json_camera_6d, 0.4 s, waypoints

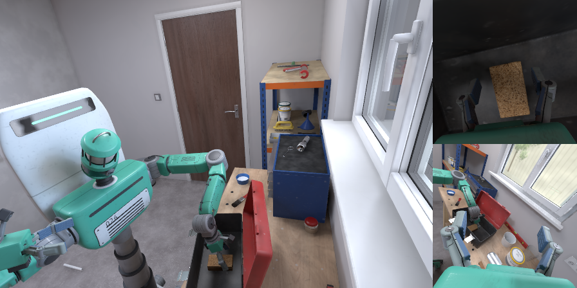R -359 219 578, 90 -17 41, 43 11 -90, 116. L 43 505 1043, 44 82 36, -9 44 -89, 90. Base. Camera 950, -11 -90 -43
{"right": {"position": [-0.359, 0.219, 0.578], "rotation": [-0.107, -0.979, -0.171, 0.430, 0.110, -0.896], "gripper": 0.116}, "left": {"position": [0.043, 0.505, 1.043], "rotation": [0.894, -0.357, -0.269, -0.093, 0.440, -0.893], "gripper": 0.090}, "base": [0.000, 0.000, 0.000]}

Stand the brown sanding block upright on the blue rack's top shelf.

{"right": {"position": [-0.359, 0.219, 0.578], "rotation": [-0.108, -0.979, -0.170, 0.429, 0.109, -0.897], "gripper": 0.116}, "left": {"position": [0.050, 0.524, 1.051], "rotation": [0.895, -0.356, -0.269, -0.092, 0.443, -0.892], "gripper": 0.090}, "base": [0.000, 0.000, 0.000]}
